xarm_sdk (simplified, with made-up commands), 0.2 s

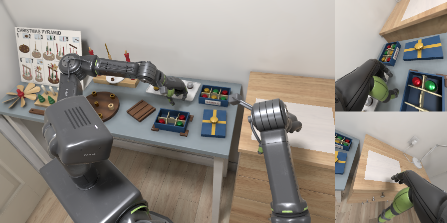R 475 -290 227, 0 0 -100, 100 0 0, 96, tips 15 -12 123, 21 106 124, 4 106 125, -13 107 122, -28 104 102. L 516 150 76, 2 -1 -100, -95 30 -2, 21, tips 15 -21 124, 15 -72 125, 7 -43 74, -9 -40 65, -21 -39 59. Base. Camera -12 -449 848, 42 55 -72, 71 -69 -11
right.set_servo_cartesian([474.7, -290.2, 227.2, -179.9, -0.1, 90.0])
right.set_gripper_position(850)
right.move_thumb(14.9, -12.0, 123.1)
right.move_index(21.1, 105.6, 124.2)
right.move_middle(3.9, 106.3, 125.3)
right.move_ring(-12.6, 106.7, 121.6)
right.move_little(-28.1, 104.4, 102.2)
left.set_servo_cartesian([515.7, 149.6, 76.3, -178.8, -0.3, -107.6])
left.set_gripper_position(190)
left.move_thumb(14.6, -21.3, 124.3)
left.move_index(15.0, -72.5, 125.2)
left.move_middle(6.7, -43.1, 73.7)
left.move_ring(-9.5, -40.2, 65.3)
left.move_little(-21.4, -39.4, 59.0)
base.move(0.0, 0.0, 0.0)

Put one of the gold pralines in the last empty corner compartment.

right.set_servo_cartesian([474.6, -290.4, 227.2, -179.9, -0.1, 90.0])
left.set_servo_cartesian([551.9, 189.2, 76.2, -178.7, -0.2, -107.5])
left.set_gripper_position(193)
left.move_thumb(14.7, -21.6, 124.4)
left.move_index(14.9, -72.4, 125.2)
left.move_middle(6.7, -43.2, 73.3)
left.move_ring(-9.5, -40.3, 64.6)
left.move_little(-21.2, -39.4, 59.1)
base.move(-0.1, 0.1, 0.0)
